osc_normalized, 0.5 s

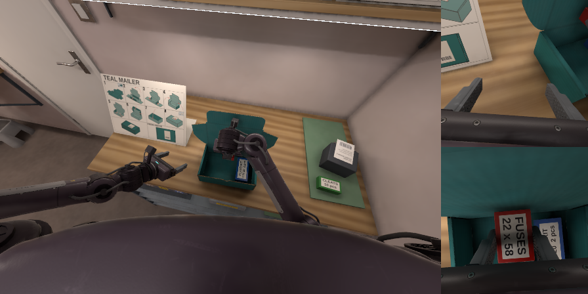R 463 -20 110, 37 -5 -93, -14 -99 0, 49. L 419 214 95, 66 -40 -64, -53 -85 -2, 95. Base. Head 3 58. Camera 123 5 692, 53 2 -85, 4 -100 0

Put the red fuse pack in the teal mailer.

[-0.018, 0.001, -0.400, 0.000, 0.000, 0.000, 0.32, 0.001, 0.001, -0.001, 0.000, 0.000, 0.000, -0.73, 0.000, 0.000, 0.000, 0.000, 0.000]
